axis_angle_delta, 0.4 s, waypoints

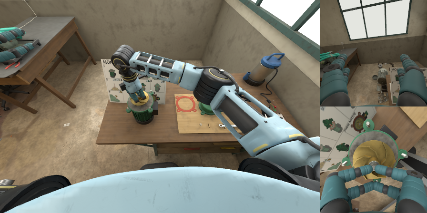R 470 93 231, 0 0 -100, -84 -55 0, 3, tips 19 -9 109, 19 10 109, -19 5 106, -19 -5 107. L 478 426 527, 100 4 -7, 3 -99 -14, 112, tips 19 66 131, 19 -66 131, -19 -66 131, -19 66 131. Base. Camera 124 -4 675, 53 -4 -85, -8 -100 0

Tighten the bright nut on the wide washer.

right position: 1.7 0.4 -0.1; rotation: 0.00 0.00 -1.00 60.1; gripper: 0.0; thumb: 0.0 1.3 -1.1; index: 0.0 -2.0 -1.9; middle: 0.0 -1.5 -1.4; ring: 0.0 1.5 -1.4
left position: 0.0 0.0 0.0; index: 0.0 0.0 0.0; middle: 0.0 0.0 0.0
base: 0.0 0.0 0.0
